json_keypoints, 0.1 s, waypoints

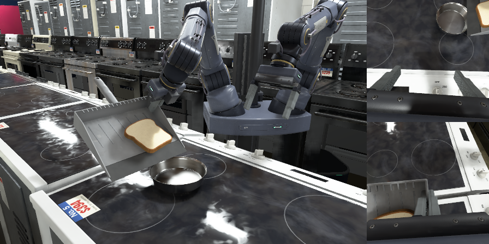R 446 -455 151, -50 -42 -75, -65 76 0, 3. L 568 -137 173, 32 -38 -87, -76 -65 0, 110. Camera 1295 -395 394, -94 4 -33, 4 100 -1
{"right": {"points": [506.0, -404.5, 241.0, 453.0, -464.1, 150.7, 438.4, -446.8, 150.7]}, "left": {"points": [529.2, -91.7, 277.3, 518.9, -179.6, 173.3, 617.6, -95.0, 173.3]}}

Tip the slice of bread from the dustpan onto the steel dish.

{"right": {"points": [517.4, -393.6, 245.9, 459.1, -457.5, 162.1, 446.1, -442.1, 161.8]}, "left": {"points": [529.3, -91.8, 276.8, 518.9, -179.6, 172.9, 617.6, -95.0, 172.8]}}
